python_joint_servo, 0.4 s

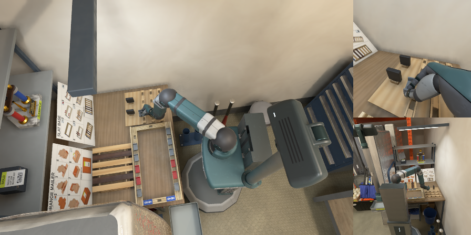R joints 43 82 86 -33 59, 534 -388 79, 60 14 -78, 6 -99 -13, 0, tips 15 38 125, 16 54 126, 6 44 67. Torso joints 895. Base. Camera 265 345 1640, 1 -41 -91, -100 5 -3
arm.servo_j([0.746, 1.432, 1.506, -0.583, 1.027])
arm.gripper.move(0.000)
arm.move_thumb(0.015, 0.038, 0.125)
arm.move_index(0.016, 0.054, 0.126)
arm.move_middle(0.006, 0.044, 0.067)
torso.move(0.895)
base.move(0.000, 0.000, 0.000)

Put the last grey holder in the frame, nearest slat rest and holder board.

arm.servo_j([0.598, 1.342, 1.630, -0.502, 1.221])
arm.move_thumb(0.015, 0.043, 0.123)
arm.move_index(0.017, 0.049, 0.125)
arm.move_middle(0.006, 0.044, 0.068)
